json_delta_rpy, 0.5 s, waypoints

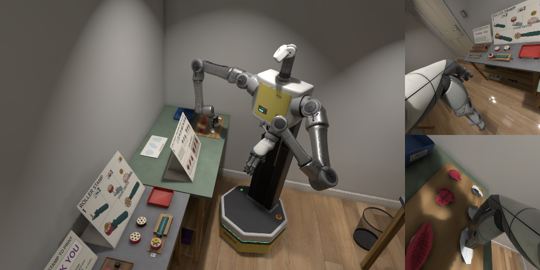R 22 -526 33, -5 14 -99, -93 -38 -1, 4, tips 17 36 122, 19 66 124, 7 47 80, -11 43 71. L 525 204 395, 0 0 -100, -100 0 0, 104, tips 9 10 133, 25 -112 135, 6 -113 135, -11 -113 131. Base. Camera 1472 722 1273, -60 -56 -57, -72 69 8

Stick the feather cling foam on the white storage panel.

{"right": {"position": {"x": 1.6, "y": -0.6, "z": -15.8}, "rotation": {"roll": 0.1, "pitch": 0.1, "yaw": 0.5}, "grip": 0.03, "thumb": {"thumb_x": -0.1, "thumb_y": 1.1, "thumb_z": 0.0}, "index": {"index_x": -0.1, "index_y": -1.5, "index_z": 0.0}, "middle": {"middle_x": 0.0, "middle_y": -0.1, "middle_z": 0.0}, "ring": {"ring_x": 0.7, "ring_y": 0.0, "ring_z": 0.1}}, "left": {"position": {"x": -0.6, "y": 0.2, "z": 0.1}}}
